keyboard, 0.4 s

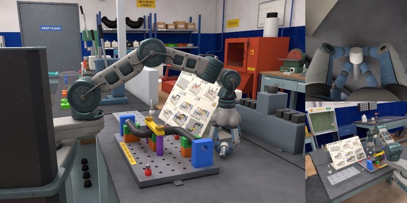R 267 380 894, 0 100 1, 41 1 -91, 38, tips 0 -31 158, 32 0 158, 0 26 157, -25 0 156. Base. Camera 401, 0 22 98, 100 1 0

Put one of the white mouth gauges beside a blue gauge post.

> r7 x16 thumb 0 5 -3 index -7 0 -5 middle 0 -6 -4 ring 6 0 -3
